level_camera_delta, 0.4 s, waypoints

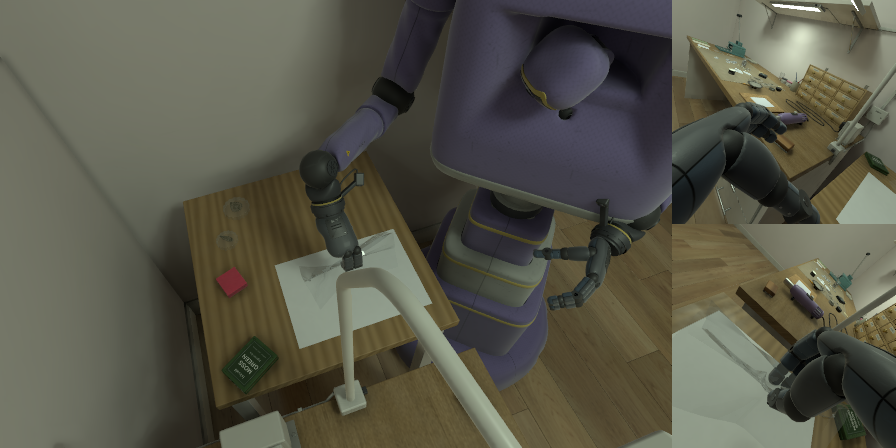R -9 749 461, 0 100 0, 34 0 -94, 3, tips 17 27 105, 26 46 106, 7 46 106. L 354 699 382, -90 44 0, 1 2 100, 83, tips 17 11 104, 26 -92 107, 7 -92 107. Camera 849, -4 81 59, 100 4 0

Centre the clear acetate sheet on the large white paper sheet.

R500578497500500500501t500501500i500500500m500500500 L500500500500500500500
